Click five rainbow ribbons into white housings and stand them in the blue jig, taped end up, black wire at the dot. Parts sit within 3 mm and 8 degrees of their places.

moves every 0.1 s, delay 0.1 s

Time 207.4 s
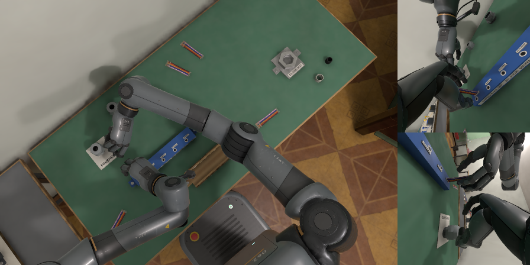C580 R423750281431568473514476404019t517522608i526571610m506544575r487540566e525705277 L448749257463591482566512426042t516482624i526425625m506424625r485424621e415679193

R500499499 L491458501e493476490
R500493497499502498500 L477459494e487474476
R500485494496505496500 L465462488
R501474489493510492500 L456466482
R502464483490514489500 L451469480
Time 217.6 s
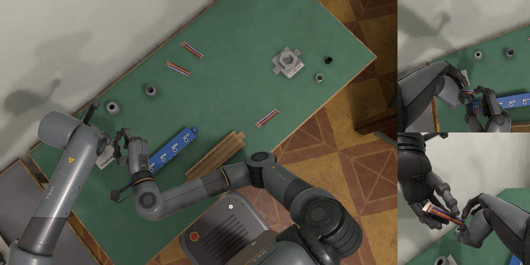C580 R435726280428554543535475590006t517529608i525558609m506545563r487542557e544731261 L429718280550583477573445459018t517469623i525436624m506434624r486436621e413657189

Lt502484494i499510497m500506498
Lt500501500i500501500m500501500
Lt500494498i500503499m500503500
Lt499501501i500501500m500500501r501506500
Lt499509503i500495502m500498501r500501500
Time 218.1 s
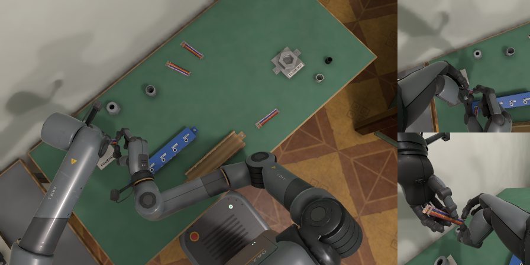C580 R435726281428554543535475590006t517529608i525558609m506545563r487542557e544731261 L429720279550584477573445458003t518461621i525442623m506440624r486437621e413658189

Lt499511504r500499500
Lt499510503i500494502
Lt500503501i500498500
hold
hold
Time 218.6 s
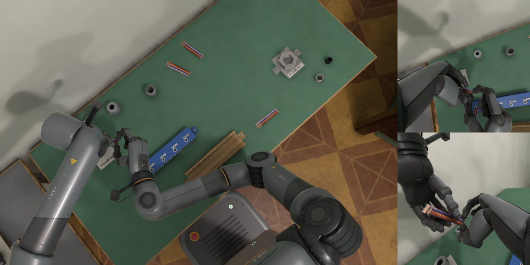C580 R435726281428554543535475590006t517529608i525558609m506545563r487542557e544731261 L429720279550584477573445458016t517469624i525437625m506438624r486437621e413658189

L500500500500500499500
L500501500500500498500
L500501500500500497500
L499501500499501496500
L499502500499501496500
L499502500500500496500
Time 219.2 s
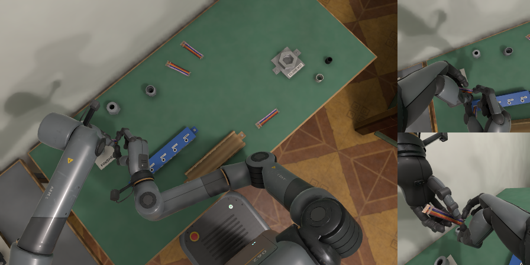C580 R435726281428554543535475590006t517529608i525558609m506545563r487542557e544731261 L429720280553581476570442458015t517469624i525437625m506438624r486437621e413659189

L499501500500500497500
L499501500500500498500
hold
hold
hold
